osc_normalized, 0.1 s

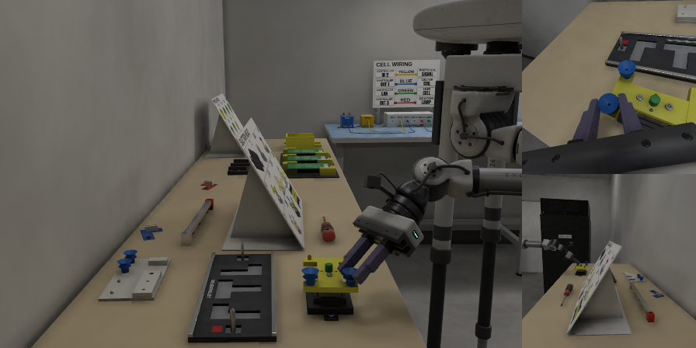R 734 51 82, 78 -13 -61, -16 -99 0, 29. Base. Camera 1382 601 436, -62 -76 -21, -77 64 -2

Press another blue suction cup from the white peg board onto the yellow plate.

[0.000, 0.000, 0.000, 0.000, 0.000, 0.000, 0.22, 0.000, 0.000, 0.000]
